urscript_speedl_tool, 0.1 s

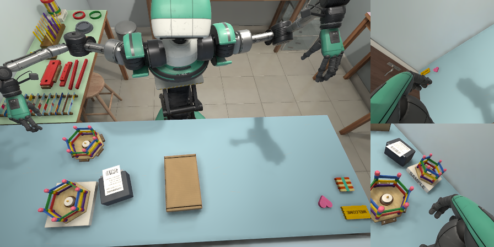R -641 725 406, 0 100 1, 28 0 -96, 60, tips 14 10 124, 23 84 125, 6 84 126, -10 40 66, -22 39 59. L 492 512 530, 0 100 -1, -20 1 98, 96, tips 15 12 123, 21 -106 124, 4 -106 125, -13 -107 122, -28 -104 102. Base. Camera 912, 1 88 48, 100 -1 0

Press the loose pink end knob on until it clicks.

halt
